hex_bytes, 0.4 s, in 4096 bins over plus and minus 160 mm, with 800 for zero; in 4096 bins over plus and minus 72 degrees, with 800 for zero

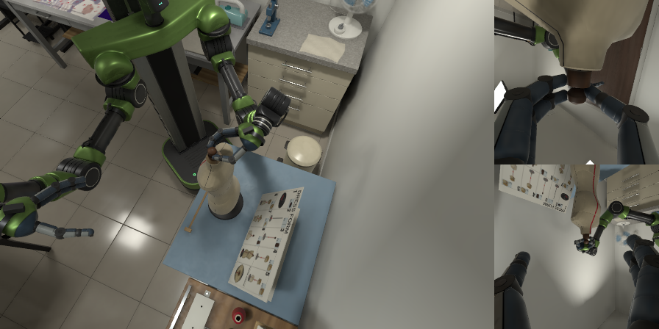R -397 592 164, 81 47 34, -43 9 90, 126, tips 0 -73 146, 12 72 147, -12 71 147. L -92 649 346, -92 22 -33, 34 0 -94, 19, tips 0 18 143, 12 -19 146, -12 -17 145. Base. Camera 1921, 1 91 42, 100 -1 0

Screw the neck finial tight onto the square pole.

8047FF7FD8008008000008008008008008008008008008007FF8317EAA897FC888F79800800800800800800800800800800800800
